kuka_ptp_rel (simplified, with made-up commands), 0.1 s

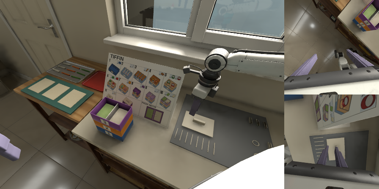R joints 92 79 -103 110 87 -80 5, 388 -406 120, 0 0 -100, 44 -90 0, 27. L joints -29 130 41 121 -58 76 -129, 362 251 295, 0 0 -100, 0 -100 0, 128. Torso joints 391. Base. Head -24 44. Camera 145 -33 584, 66 -29 -70, -41 -91 0

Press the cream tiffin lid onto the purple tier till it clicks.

R: PTP_REL {A1 -1.37, A2 1.46, A3 -0.57, A4 -1.03, A5 -0.53, A6 1.84, A7 -6.35}
